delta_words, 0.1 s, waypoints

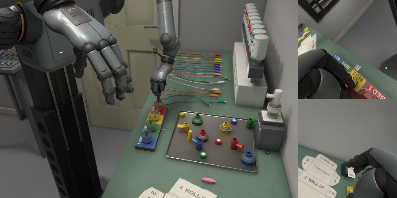R -98 222 423, 0 100 0, 79 0 -61, 96, tips 17 -13 122, 29 106 123, 6 107 125, -18 107 121. L 18 613 1030, 0 100 0, 53 0 85, 5, tips 17 -34 123, 24 -56 125, 6 -55 124, -14 -42 56. Base. Camera 729, -2 53 85, 100 4 0

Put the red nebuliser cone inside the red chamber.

R right 0 L left 1 down 14 tipnear 1 tipleft 3 close 5t502488496i499508497m500505498r500500500 B500500500
